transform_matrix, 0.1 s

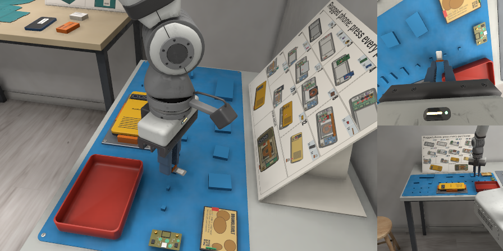R 542 5 55, -1 -1 -100, -60 -80 1, 17. Camera 502 -311 407, 17 75 -64, 98 -18 5
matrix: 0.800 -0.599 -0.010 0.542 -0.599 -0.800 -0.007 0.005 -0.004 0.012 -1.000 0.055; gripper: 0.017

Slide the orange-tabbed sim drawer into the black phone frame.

matrix: 0.850 -0.527 -0.010 0.505 -0.527 -0.850 -0.008 0.050 -0.004 0.012 -1.000 0.061; gripper: 0.012
